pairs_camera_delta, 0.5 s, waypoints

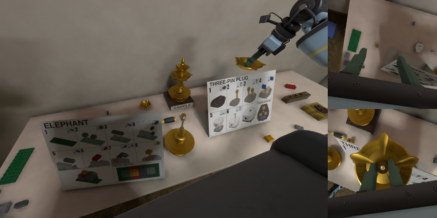R 378 -208 552, -30 44 84, 65 -55 52, 23. L -511 -77 310, -9 44 89, 96 -20 20, 64. Base. Head -20 46. Camera 601, 0 -70 -72

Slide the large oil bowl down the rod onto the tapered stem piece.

R: position x=+0 y=-1 z=-1 grip=-23 | L: position x=+0 y=+0 z=+0 | base forward=+13 left=+72 turn_left=-1.2
